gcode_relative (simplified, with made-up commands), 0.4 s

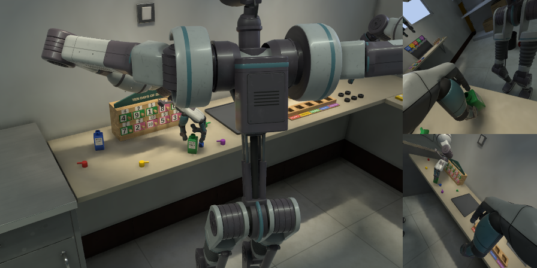R 386 -512 325, -1 0 -100, 67 74 0, 44, tips 21 13 153, 21 102 155, 9 54 93. L 399 114 72, -1 0 -100, 40 92 0, 31, tips 21 -22 154, 22 -94 155, 9 -54 93. Camera -1004 349 897, 85 -16 -49, -18 -98 2

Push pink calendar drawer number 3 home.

T1 G91 G1 X0.0 Y-0.1 Z0.0 A0.0 B0.0 C0.0 S44.6
T2 G91 G1 X0.1 Y-0.4 Z-4.5 A0.0 B0.0 C0.0 S5.9
T2 M100 (thumb) 0.4 -7.5 -1.4
T2 M100 (index) 0.8 9.4 -1.4
T2 M100 (middle) 0.1 0.2 -2.5
